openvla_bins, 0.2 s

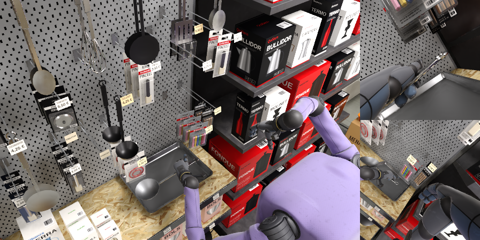R 342 84 1322, 0 75 66, -61 -53 59, 83, tips 17 -11 104, 26 92 107, 7 92 107. L 7 243 1615, -6 25 97, 47 86 -20, 0, tips 58 -82 67, 26 -20 52, 7 -20 52. Camera 2250, 0 -75 -66

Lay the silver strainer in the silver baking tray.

128 128 128 128 128 128 255 128 128 128 128 128 128 128 128 128 122 110 159 112 140 133 0 128 128 128 128 128 128 128 128 128
